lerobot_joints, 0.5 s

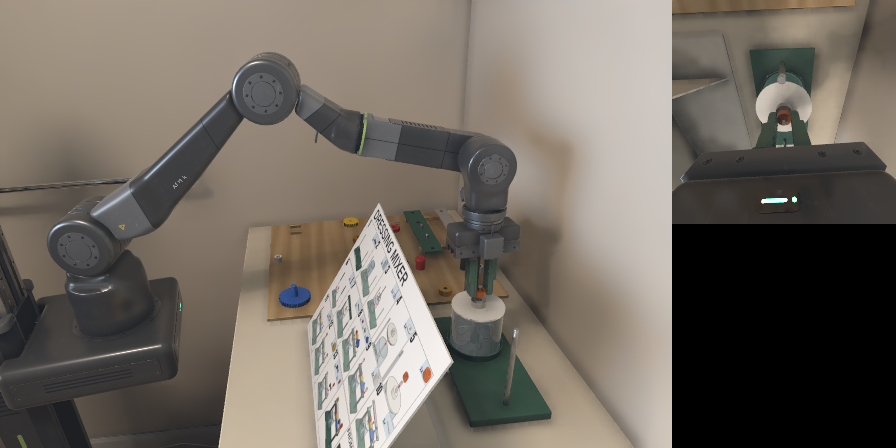R joints 14 61 41 -4 77 -98, 719 -246 140, -1 -7 -100, 100 -9 0, 19. Torso joints 531. Base. Camera 332 -893 632, 19 88 -44, 97 -23 -5
{"j1.pos": 13.9, "j2.pos": 60.9, "j3.pos": 41.2, "j4.pos": -4.1, "j5.pos": 77.1, "j6.pos": -98.1, "grip.pos": 17, "t1.pos": 531.4, "forward.pos": 0.0, "left.pos": 0.0, "turn_left.pos": 0.0}

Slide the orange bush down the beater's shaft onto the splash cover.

{"j1.pos": 13.9, "j2.pos": 61.6, "j3.pos": 41.8, "j4.pos": -4.1, "j5.pos": 75.8, "j6.pos": -98.0, "grip.pos": 27, "t1.pos": 531.3, "forward.pos": -0.2, "left.pos": 0.0, "turn_left.pos": 0.0}
